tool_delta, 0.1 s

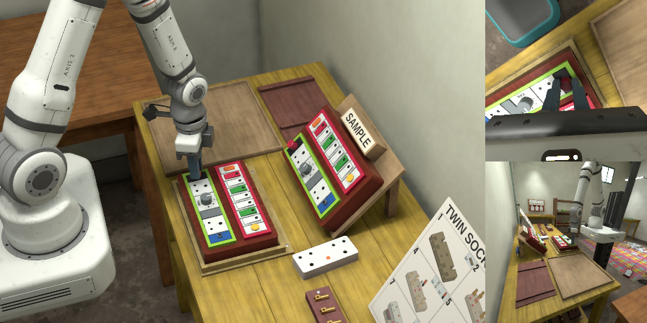R -166 1152 1317, 0 100 0, 15 0 99, 18. Base. Camera 1225, -4 65 76, 100 6 0

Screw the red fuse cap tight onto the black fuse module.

R500500501500500560497 B500500500
